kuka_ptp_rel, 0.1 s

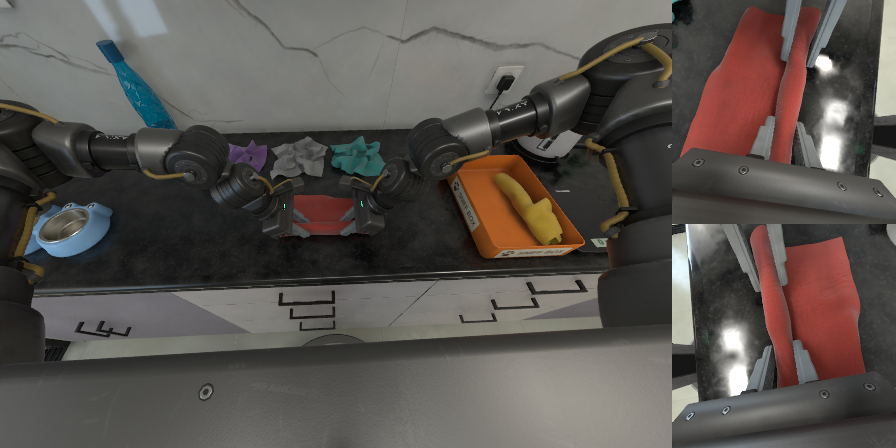R joints 101 26 -119 122 -34 -10 88, 445 -46 26, 9 50 -86, 99 -1 10, 26. L joints 91 32 -103 122 -48 -10 83, 446 62 26, 9 -50 -86, -99 1 -11, 26. Torso joints 686. Base. Head -3 56. Camera 121 -4 519, 56 -3 -83, -5 -100 0

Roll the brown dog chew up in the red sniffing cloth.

R: PTP_REL {A1 -0.29, A2 0.02, A3 0.11, A4 -1.78, A5 -0.02, A6 3.47, A7 0.25}
R: GRIP(22.1)
L: PTP_REL {A1 -0.05, A2 -0.34, A3 -0.03, A4 -2.19, A5 -0.06, A6 3.58, A7 0.00}
L: GRIP(22.0)
SET_torso({t1 1.3})
